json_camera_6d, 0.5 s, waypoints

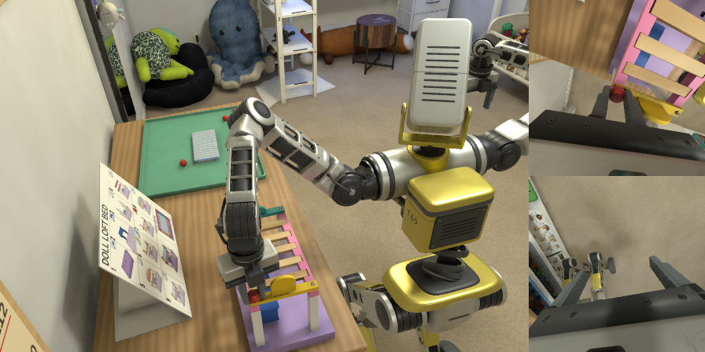R 679 -224 1373, 8 80 60, 97 -20 15, 110. L -24 246 862, 8 80 60, 92 -29 27, 25. Base. Camera 913, -8 -80 -60
{"right": {"position": [0.679, -0.224, 1.373], "rotation": [-0.240, -0.566, 0.789, 0.968, -0.204, 0.148], "gripper": 0.110}, "left": {"position": [-0.024, 0.246, 0.862], "rotation": [-0.389, -0.526, 0.756, 0.918, -0.291, 0.270], "gripper": 0.025}, "base": [0.000, 0.000, 0.000]}

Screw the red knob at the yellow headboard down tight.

{"right": {"position": [0.679, -0.224, 1.373], "rotation": [-0.240, -0.566, 0.789, 0.968, -0.204, 0.148], "gripper": 0.110}, "left": {"position": [-0.024, 0.246, 0.862], "rotation": [-0.988, -0.017, 0.152, 0.132, -0.602, 0.788], "gripper": 0.040}, "base": [0.000, 0.000, 0.000]}
